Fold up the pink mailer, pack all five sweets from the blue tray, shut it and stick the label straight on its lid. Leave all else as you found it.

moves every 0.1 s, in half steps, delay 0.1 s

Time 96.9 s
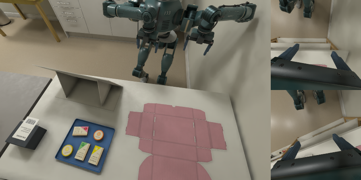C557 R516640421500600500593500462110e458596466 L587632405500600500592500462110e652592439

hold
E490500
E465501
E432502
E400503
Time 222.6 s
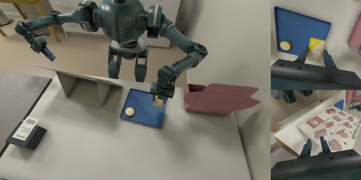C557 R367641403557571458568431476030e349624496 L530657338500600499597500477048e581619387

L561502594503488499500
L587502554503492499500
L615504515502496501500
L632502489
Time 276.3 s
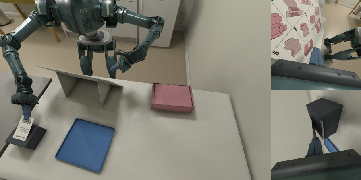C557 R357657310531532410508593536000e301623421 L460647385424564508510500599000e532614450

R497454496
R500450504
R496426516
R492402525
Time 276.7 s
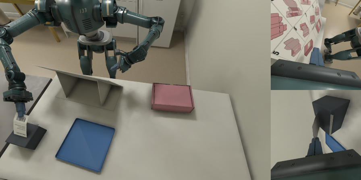C557 R357647310531536412510591541000e300610419 L460647385424564508510500599000e532614450

R486390533
R483394538e475412537
R478402549497500501500e467426548
R474410561493500501500
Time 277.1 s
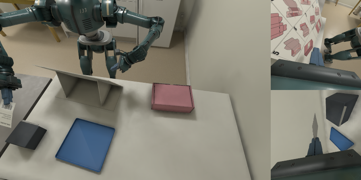C557 R353623318531535412509591540000e293589428 L460647385424564508510500599000e532614450

R471416568492500503500
R475418572492500503500
R488424579492500503500
R502434581
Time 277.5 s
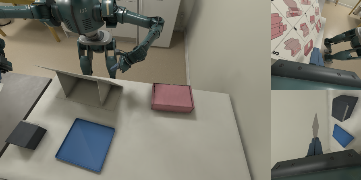C557 R348608332530531410508593535000e286584438 L460647385424564508511500599000e532614450

R512446571
R515462555
R513480529
R506494510
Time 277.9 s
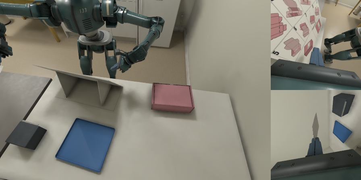C557 R350598345530530409508594534000e281582448 L460647385424564508511500599000e532614450

hold
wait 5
R502500501
hold
hold
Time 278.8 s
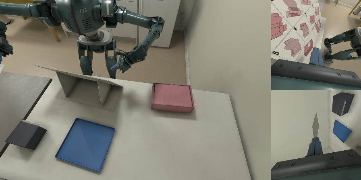C557 R351597346530530409508594534000e280582448 L460647385424564508510500599000e532614450

hold
B500501500
B500503500
R501500498 B500506500
B501509500
B501513500
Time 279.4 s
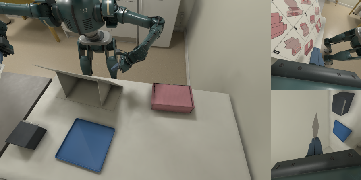C557 R352597345530530409508594534000e282582448 L461647385424564508510500599000e533614450

B501516500
B501519500
B501522501
B501525501
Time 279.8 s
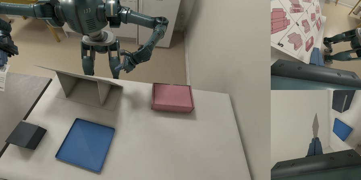C557 R358597345530530409508594534000e288582447 L468647384424564508510500599000e539614449

B502527500
B502529500
B502531500
B502534501
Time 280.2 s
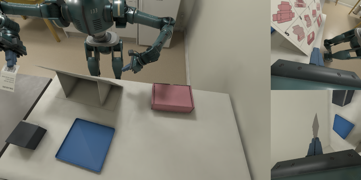C557 R369597343530530409508594534000e299582446 L479647383424564508510500599000e550614448

B502536500
B502538500
B502538500
B502539501
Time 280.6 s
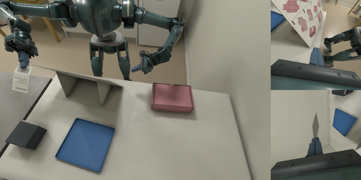C557 R384597342530530409508594534000e314582444 L494647382424564508510500599000e565614447

B502540501
B502541501
B503541500
B503541500
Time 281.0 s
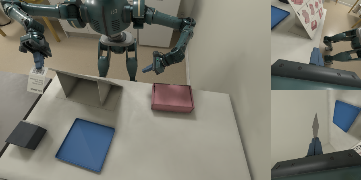C557 R401597340530530410508594534000e331582443 L511647380424564508510500599000e582614445

B502541500
B502540501
B502539501
B502538501
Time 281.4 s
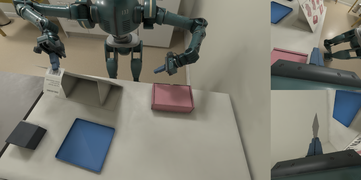C557 R418597339530530410508594534000e348582441 L528647379424564508510500600000e599614444

B502537500
B502536500
B502534500
B502531500
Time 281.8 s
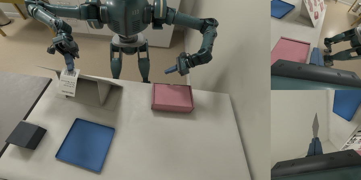C557 R434597337531530410508594534000e363582439 L544647378424564508510500600000e615614442

B502529500
B502527501
B501525501
B501522500
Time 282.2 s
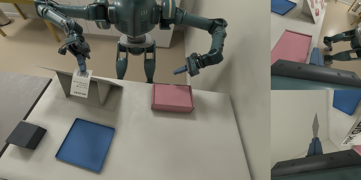C557 R447597336531530410508594534000e376582438 L556647376424564507510500600000e627614441

B501519500
B501515500
B501512500
B501509500
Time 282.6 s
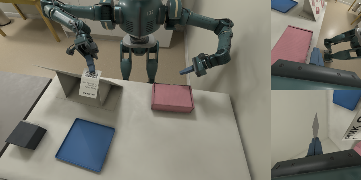C557 R455597335531530410508594534000e384582437 L565647376424564507510500600000e635614441

B500507500
hold
hold
hold
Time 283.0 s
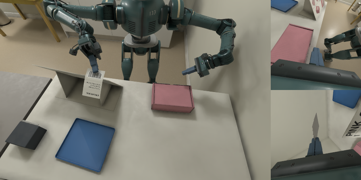C557 R458597335531530410508594534000e387582437 L567647375424564507510500600000e638614441

hold
hold
R531506509 L504502484
R565516517500498500500 L507504468
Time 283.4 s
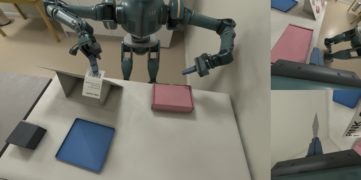C557 R458597335531530410508594534000e387582437 L567647375424564507510500600000e638614441

R600526524502496501500 L513506453
R616528528502496501500e551482439 L516508443
R627530533502496501500 L516508438
R627530533503496499500 L516510438500502500500
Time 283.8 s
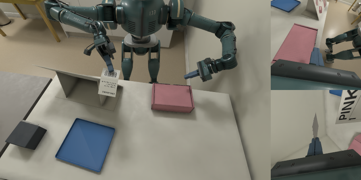C557 R476601339533530410507594534000e394580427 L570648367424564508510500600000e635615434

R627532533501496498500 L517508437
R623536531500496500500e594492431 L516508438
R617552530502496501500e598502435 L516508438
R609566529502496501500e596518439 L516510438
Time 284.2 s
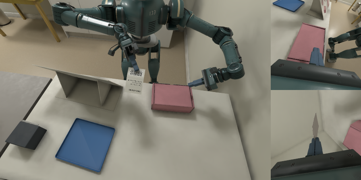C557 R502608346535531412506593535000e411578412 L573649353424564509511500599000e628617423

R602578525500496500500e599536443 L517510437
R600584524500496500500e598546449 L516510438
R599588526503494499500e602554458 L513508448
R597590525e598554467 L509504460
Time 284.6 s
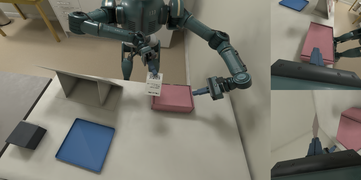C557 R524623352537531413505593536000e432584400 L577651341424564509511500599000e618617411

R591588524500496500500 L505502478500500500500
R585588523500496500500 L502502492
R562582516
R534564508500498500500
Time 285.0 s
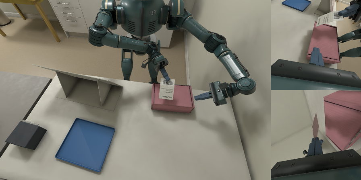C557 R544642357540532414505593537000e452597395 L578652335424564509511499599000e610616405

R513538502
hold
hold
hold
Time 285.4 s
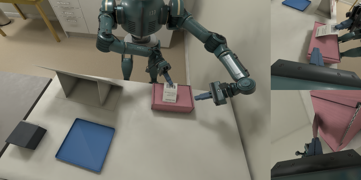C557 R549651358541532414504593537000e458604394 L578652335424564509511500599000e610616405

hold
hold
R498500499
hold
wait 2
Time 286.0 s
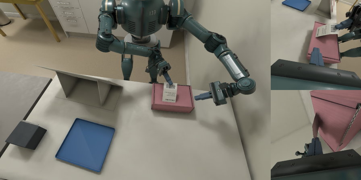C557 R548651358541532415504593537000e457603394 L578652335424564509511500599000e610616405

R499512502e504500500 L462508505
R501524503500498500500 L421516509
R504530506493498501500 L394524514
R503532508486498502500 L388526513
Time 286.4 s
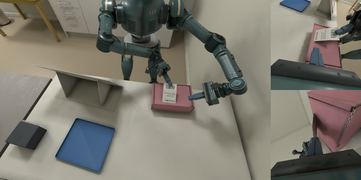C557 R548654358542532415504593537000e458604394 L567654337424564509511500599000e612618406

R502532510479500503500 L394526514
R500530509474500502500 L413524512e491514495
R502518505481500502500 L450526506e493508496
L482528500
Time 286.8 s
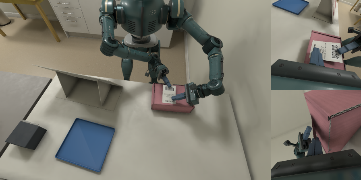C557 R549660360542519411502598522000e462611395 L547660339424564509511500599000e611622406

R500500500 L498524499
L500518500
L500508500
hold
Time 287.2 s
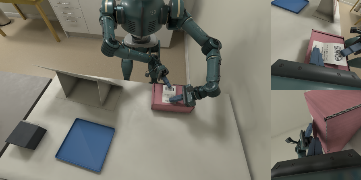C557 R549660360541518411502598520000e463612395 L546663339423564508511500599000e610624406

L502508501
hold
R500498500500500500514
R500496500
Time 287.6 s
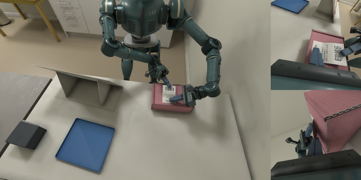C557 R549660360542518411502598521000e463612395 L547663339423564508511500599000e610624406

R500492500
hold
R498498504
R488496523e498490499
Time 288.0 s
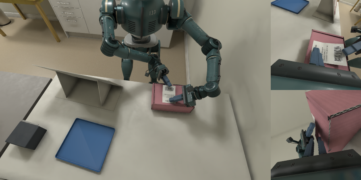C557 R549659360542518411502598520014e462611395 L547663339423564508511500599000e610624406

R475490541500500500526 L501508503
R444478543 L503508517
R414466537 L504508531
R400460534e418454499 L508510547
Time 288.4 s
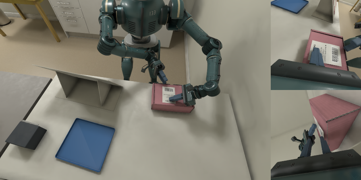C557 R540656368542518411502598521034e458609394 L547663341423564509511500599000e611624407

R400460532 L509510558
R415466526 L510510564
R432474519 L508512563
R463484510 L508512560
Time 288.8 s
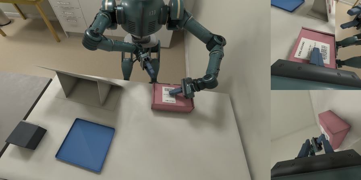C557 R521648375542518411502598521040e441601395 L548664353423564508511500599000e620625415

R487494504 L508510556e533490537
R498500499 L507510544
L504506527
L503496508
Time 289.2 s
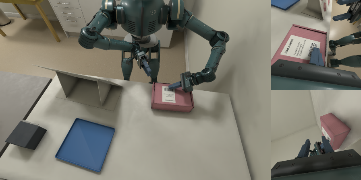C557 R518646376542518411503598520040e437599396 L549664362423563508511500599000e627623423

L500484487
L496478451
L490482419
L486496403
